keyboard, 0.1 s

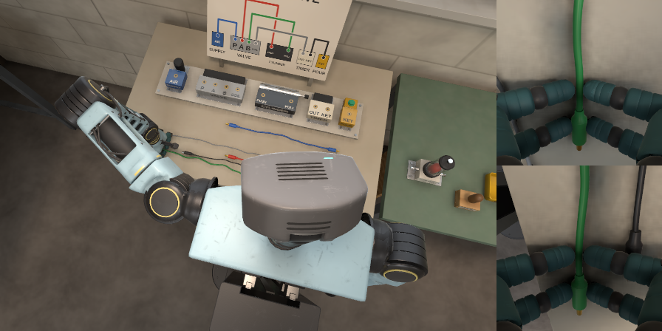R 133 1144 235, 0 100 0, 31 0 95, 6, tips 19 -11 108, 19 11 108, -19 13 108, -19 -13 108. L -322 1144 386, 0 100 0, -32 0 -95, 6, tips 19 11 109, 19 -11 109, -19 -13 109, -19 13 109. Base. Camera 1136, 0 96 27, 100 0 0

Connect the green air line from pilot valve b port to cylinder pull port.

R> x6 thumb 0 1 0 index 0 -1 0 L> x6 thumb 0 -2 0 index 0 2 0
